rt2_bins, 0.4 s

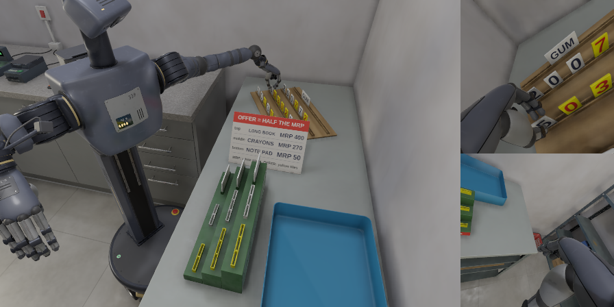R 369 -359 1155, 0 0 -100, 98 -17 0, 96, tips 15 -12 123, 21 106 124, 4 106 125, -13 107 122, -28 104 102. L 105 854 910, 1 1 -100, -61 -79 -1, 14, tips 15 -33 125, 24 -61 125, 7 -61 125, -10 -40 66, -22 -39 60. Base. Camera 884 -344 1641, -51 55 -66, 74 67 -1

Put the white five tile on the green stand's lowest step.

0 128 128 128 128 128 128 0 128 128 128 128 128 128 128 128 128 128 128 128 128 128 128 128 128 125 128 128 128 255 128 123 128 128 133 128 128 133 128 128 128 128 128 128 128 128 128 128
